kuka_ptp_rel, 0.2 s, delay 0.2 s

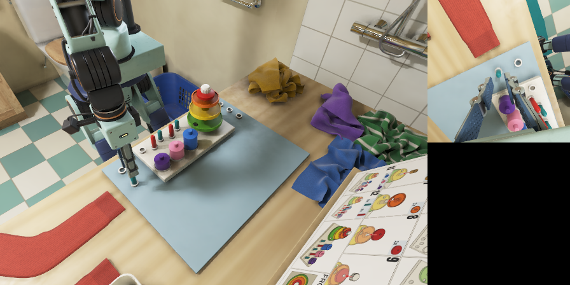R joints 47 28 23 115 -16 40 -95, 414 -198 94, -1 1 -100, -99 15 1, 28. Torso joints 364. Base. Camera 839 -351 634, -46 50 -74, 70 71 4

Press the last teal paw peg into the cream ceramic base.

PTP_REL {A1 -0.20, A2 0.43, A3 -0.22, A4 0.11, A5 -0.26, A6 -0.52, A7 0.23}
